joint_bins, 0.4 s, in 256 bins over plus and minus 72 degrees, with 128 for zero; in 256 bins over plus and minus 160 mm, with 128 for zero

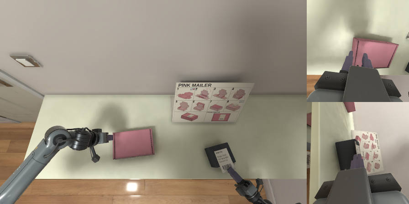R joints -36 25 -19 40 66 85 -16, 84 -408 77, 91 42 -7, 6 2 100, 0. L joints 21 49 -47 107 -66 -33 112, 377 204 145, 12 -26 -96, -12 -96 24, 30. Torso joints 719. Base. Head -12 68. Camera 216 -12 928, 37 -8 -92, -21 -98 0

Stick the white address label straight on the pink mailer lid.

118 137 120 144 133 115 129 0 128 127 128 128 128 128 128 81 129 128 128 128 128 128
